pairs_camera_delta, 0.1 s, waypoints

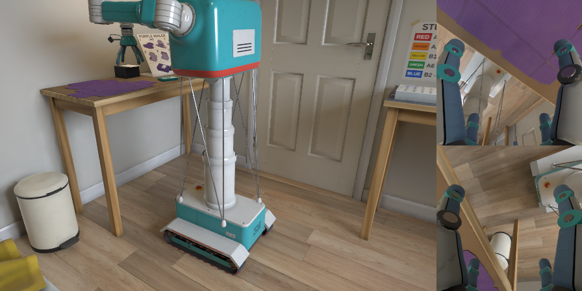R -194 -422 1661, -8 89 45, -12 44 -89, 126, tips 0 -73 123, 72 0 123, 0 72 123, -72 0 123. L -455 -438 1540, 0 93 38, -75 -25 61, 126, tips 0 73 123, 73 0 123, 0 -73 123, -73 0 123. Base. Camera 1133, 0 -92 -38

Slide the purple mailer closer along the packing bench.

R: position x=-16 y=+34 z=-47 rotation rx=+0.0 ry=-0.8 rz=-0.1 | L: position x=-25 y=+14 z=+9 rotation rx=-0.1 ry=-12.0 rz=-5.0 | base forward=+0 left=+0 turn_left=+0.0
